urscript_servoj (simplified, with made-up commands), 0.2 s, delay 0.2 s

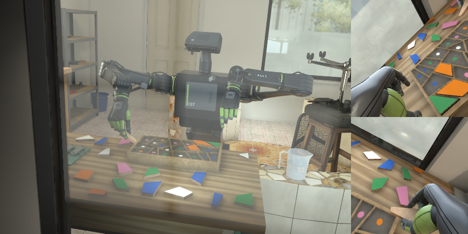R joints 114 49 -110 91 -88 55 -134, 576 -213 113, -8 23 -97, 100 4 -7, 11, tips 15 28 124, 15 64 125, 7 44 63, -10 42 56, -22 41 52. L joints 116 54 -90 134 79 -85 76, 391 156 153, 1 0 -100, -100 8 -1, 39, tips 15 -10 124, 14 -84 125, 6 -44 74, -10 -40 66, -22 -39 59. Torso joints 320. Base. Camera 1759 273 559, -93 -23 -28, -25 97 5
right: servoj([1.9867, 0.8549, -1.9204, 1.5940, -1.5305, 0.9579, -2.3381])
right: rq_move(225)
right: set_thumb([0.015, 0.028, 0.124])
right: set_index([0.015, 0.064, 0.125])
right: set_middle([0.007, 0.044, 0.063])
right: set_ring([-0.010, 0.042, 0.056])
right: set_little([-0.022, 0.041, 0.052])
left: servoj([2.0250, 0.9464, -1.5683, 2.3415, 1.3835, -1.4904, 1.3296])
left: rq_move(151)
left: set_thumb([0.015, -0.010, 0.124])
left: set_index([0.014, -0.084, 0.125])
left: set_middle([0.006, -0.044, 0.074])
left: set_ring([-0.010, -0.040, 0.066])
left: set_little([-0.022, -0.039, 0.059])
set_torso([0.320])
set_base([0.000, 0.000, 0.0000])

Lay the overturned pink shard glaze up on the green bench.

right: servoj([2.0521, 0.6427, -2.0476, 1.4756, -1.7781, 1.1824, -2.3021])
right: rq_move(255)
right: set_thumb([0.016, 0.040, 0.121])
right: set_index([0.017, 0.052, 0.122])
right: set_ring([-0.011, 0.042, 0.056])
right: set_little([-0.021, 0.041, 0.052])
set_base([0.000, 0.000, 0.0002])
